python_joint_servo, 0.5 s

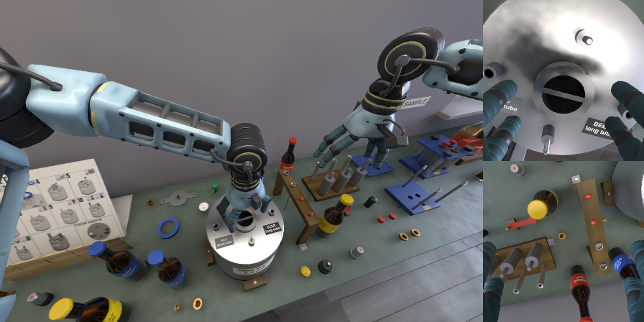R joints 139 56 -123 107 -63 92 133, 436 -261 1074, 0 1 -100, 0 100 1, 112, tips 19 -66 131, 19 66 131, -19 66 131, -19 -66 131. L joints 122 13 -113 112 -65 66 30, 354 -10 956, 0 0 -100, 54 -84 0, 80, tips 18 49 131, 19 -48 131, -19 -48 131, -19 48 131. Torso joints 665. Base. Head 0 45. Camera 135 -2 1368, 70 0 -71, 0 -100 0
right.servo_j([2.420, 0.979, -2.148, 1.863, -1.102, 1.603, 2.327])
right.gripper.move(0.112)
right.move_thumb(0.019, -0.066, 0.131)
right.move_index(0.019, 0.066, 0.131)
right.move_middle(-0.019, 0.066, 0.131)
right.move_ring(-0.019, -0.066, 0.131)
left.servo_j([2.123, 0.234, -1.977, 1.949, -1.136, 1.158, 0.518])
left.gripper.move(0.080)
left.move_thumb(0.018, 0.049, 0.131)
left.move_index(0.019, -0.048, 0.131)
left.move_middle(-0.019, -0.048, 0.131)
left.move_ring(-0.019, 0.048, 0.131)
torso.move(0.665)
base.move(0.000, 0.000, 0.000)
head.move(-0.001, 0.786)

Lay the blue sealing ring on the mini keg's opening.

right.servo_j([2.420, 0.978, -2.148, 1.861, -1.101, 1.604, 2.326])
left.servo_j([2.218, 0.578, -2.022, 2.086, -1.125, 1.270, 0.321])
left.gripper.move(0.082)
left.move_index(0.019, -0.049, 0.131)
left.move_middle(-0.019, -0.049, 0.131)
left.move_ring(-0.019, 0.049, 0.131)
